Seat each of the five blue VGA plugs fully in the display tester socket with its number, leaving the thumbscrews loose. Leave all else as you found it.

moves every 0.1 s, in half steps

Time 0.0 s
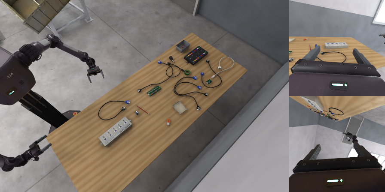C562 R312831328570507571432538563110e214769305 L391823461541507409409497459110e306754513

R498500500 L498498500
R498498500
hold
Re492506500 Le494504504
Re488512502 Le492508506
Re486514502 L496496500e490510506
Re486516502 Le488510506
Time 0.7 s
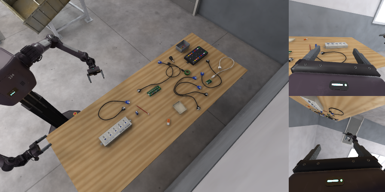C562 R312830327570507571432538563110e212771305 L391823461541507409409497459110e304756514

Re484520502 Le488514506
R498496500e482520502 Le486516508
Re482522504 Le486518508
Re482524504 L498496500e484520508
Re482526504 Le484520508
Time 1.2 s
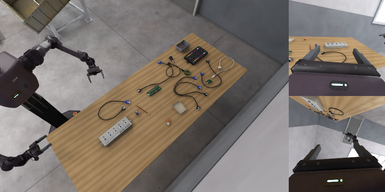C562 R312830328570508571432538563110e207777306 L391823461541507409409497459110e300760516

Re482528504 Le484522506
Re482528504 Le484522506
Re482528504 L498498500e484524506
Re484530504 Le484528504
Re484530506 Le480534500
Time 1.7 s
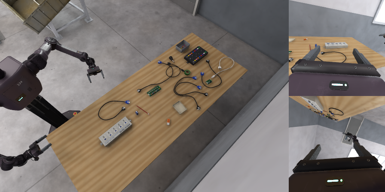C562 R312830328570507571432538563110e202785307 L391823461541507409409497459110e296767518

Re486530506 Le478540498
Re488536510 Le478544496
Re490550520 Le480544496
R498500500e493562528 Le482542496
Re499562530 Le486538496
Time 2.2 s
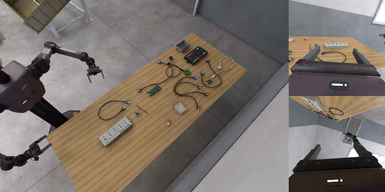C562 R312830328570507571432538563110e199798311 L391823461541507409409497459110e290778517

Re503556526 L498500500e490530498
Re508548524 Le492524498
R498500500e508542520 Le494522498
Re508532516
Re506524510
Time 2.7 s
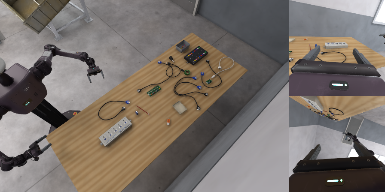C562 R312830328570507571432538563110e200810317 L391823461541507409409497459110e287785516

hold
hold
hold
hold
L500500500500500500460
L510506494502496502460e502516494
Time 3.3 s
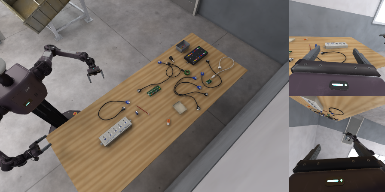C562 R312830328570507571432538563110e201812318 L391823461541507409409497459110e287786516

L524514486506492506460e506534488
L546528477512484514500e514554480
L565540467518476520500e523566472
L575546463522472524460e533556475
L581550462521468526472
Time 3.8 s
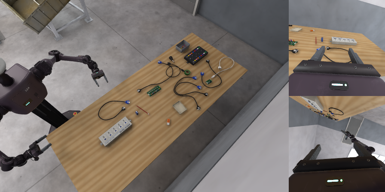C562 R312830328570507571432538563110e201811318 L406832453553525419418491443071e293800511

L581550464522466524500
R498500500 L581550466522466522500
L579548464520464522500
L579548464520462522500
L579548466520462520500
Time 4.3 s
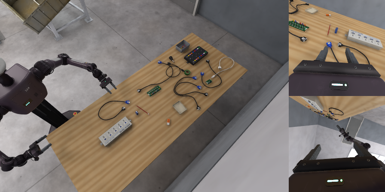C562 R312831328570507571432538563110e201811318 L427844443566549443441488420058e312805507

L579548468520462518500e595522460
L577550470520460518500e593530442
L571552471518460516500e588532426
L561556473516466514500e572532423
L546556479514472510500e555526429
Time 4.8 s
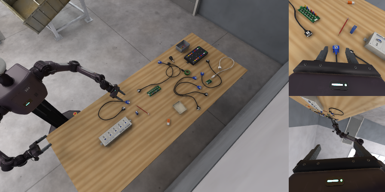C562 R312831327570507571432538563110e201811318 L450861434570569481477497403058e336813490

L526546487508482506500
L508532494504492502500
L500518500
L498506502500498500500
hold
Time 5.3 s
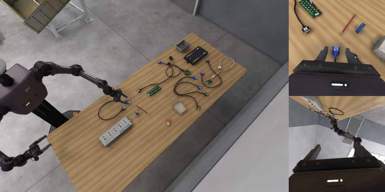C562 R312830328570507571432538563110e200811318 L454868432569572490486500401058e341815484

hold
hold
hold
L496496502
hold
hold
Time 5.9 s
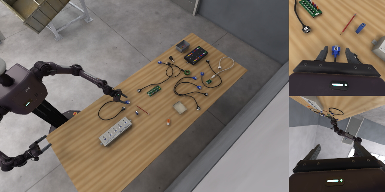C562 R312831327570507571432538563110e201811318 L454868432569572490486500401058e340815484

hold
L492506502500500500472
L484512504500502500500
L476520508
L474526507
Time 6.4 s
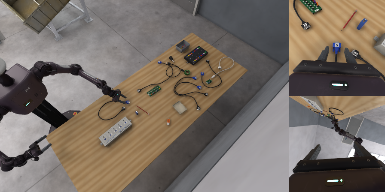C562 R312831327570507571432538563110e201811318 L450872433569572490485500401044e338815486

L482528504
L496524502
L502520500
L502514498
hold
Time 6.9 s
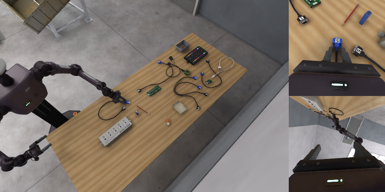C562 R312831327570507571432538563110e201811318 L449878433569572490485500401030e338816485

hold
L498498502500500500470
hold
hold
hold
hold
